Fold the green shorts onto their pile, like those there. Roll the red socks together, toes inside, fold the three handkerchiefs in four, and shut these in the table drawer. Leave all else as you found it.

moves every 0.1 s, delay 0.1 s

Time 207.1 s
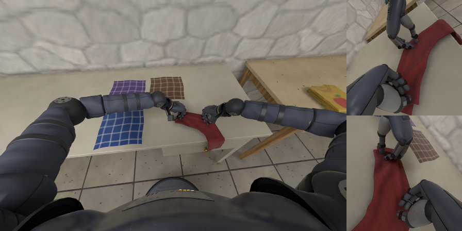C554 R547643345506599491445510583008t515535625i521558625m504558625r488559622l472561610e621567287 L506643351500600500409500459008t515465624i521442625m505442626r488441622l472439609e413574311 E495555

R497501507 L497501506m499499500
R497501506 L497501506i501499501
R497501506 L497501507
R498501506 L497501507t500501500
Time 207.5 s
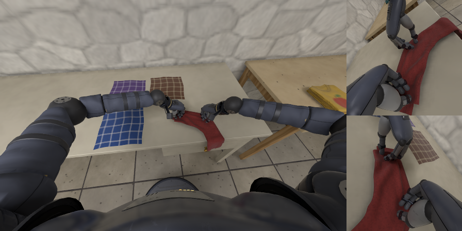C554 R545643347506599491445510583008t515535625i521558625m504558625r488559622l472561610e620568289 L505643353500600500409500459008t515464625i521442626m504442625r488441622l472439609e413574311 E495555

R498501506i501503502 L497501506i500499500
R497501506 L498501506
R497501507 L498501506t499501499i499499500
R497501506 L498501506
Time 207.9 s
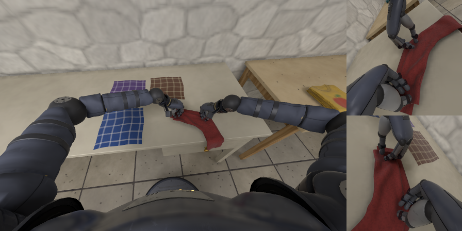C554 R544643350505599491445510583008t515535625i521557626m504558625r488559622l472561610e619568291 L504643356500600500409500459008t515464625i522442626m504442625r488441622l472439609e414574311 E495555

R499501504 L498501504
Ri500504500
hold
hold
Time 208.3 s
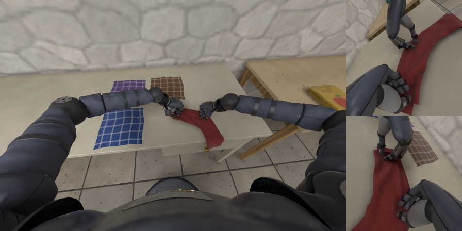C554 R544643351506599491445510583008t515535625i521558626m504559625r488559622l472561610e618568292 L503643357500600500409500459009t515465624i521441626m504442625r488441622l472439609e414574311 E495555

Lt500501501
hold
R500501500
Li501500500
R499501503 L499501503
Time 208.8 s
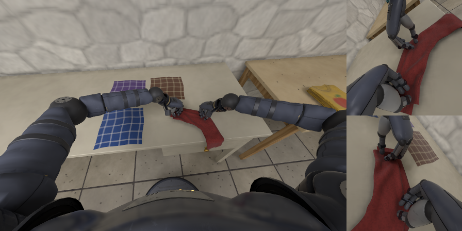C554 R544643351506599491445510583009t515535625i521559625m504559625r488559622l472561610e618568292 L503643357500600500409500459009t515465624i521441626m504442625r488441622l472439609e414574311 E495555

R498501505 L498501505t501500500
R498501506i499503501 L498501506
R498501506 L498501506i499500500
R498501506i500502501 L498501506
